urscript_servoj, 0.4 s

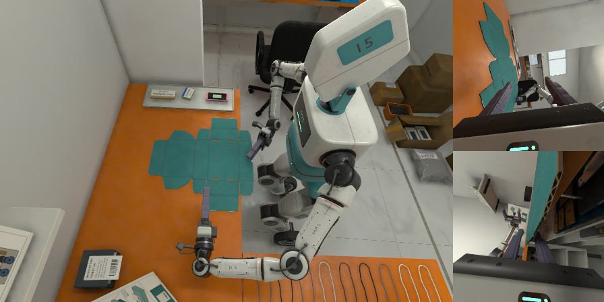R joints 28 57 -103 116 68 43 -129, 299 -29 752, 55 83 0, 0 0 -100, 34. L joints 48 53 -61 60 -17 87 -17, 492 224 872, 0 -100 0, 0 0 100, 90. Torso joints 268. Base. Camera 461 603 1793, -4 -54 -84, -100 -1 5
servoj([0.4873, 0.9866, -1.7926, 2.0302, 1.1882, 0.7418, -2.2576]) # right
rq_move(187) # right
servoj([0.8388, 0.9230, -1.0590, 1.0397, -0.2992, 1.5212, -0.2963]) # left
rq_move(75) # left
set_torso([0.268])
set_base([0.000, 0.000, 0.0000])

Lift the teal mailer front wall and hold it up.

servoj([0.4404, 0.9278, -1.7441, 2.0308, 1.3052, 0.7484, -2.3877]) # right
servoj([0.8394, 0.9233, -1.0588, 1.0402, -0.2988, 1.5209, -0.2954]) # left
set_base([0.000, 0.000, -0.0005])
